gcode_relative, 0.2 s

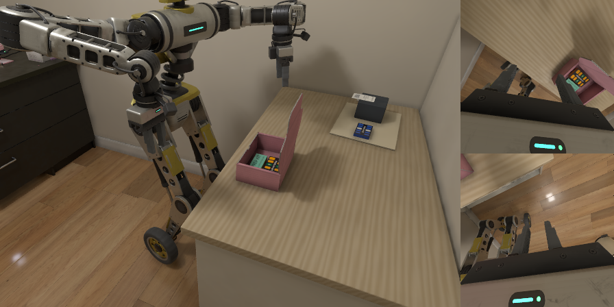R 297 -388 169, 1 2 -100, 6 -100 -2, 30. L 394 132 222, 10 6 -99, 64 -77 2, 81. Base. Camera 831 -833 600, -46 69 -56, 82 57 2

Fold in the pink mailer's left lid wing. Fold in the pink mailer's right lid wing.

T1 G91 G1 X28.7 Y14.5 Z0.7 A2.5 B-2.5 C9.6 S29.9
T2 G91 G1 X12.8 Y-4.2 Z-3.7 A-0.4 B-3.2 C-11.5 S74.6
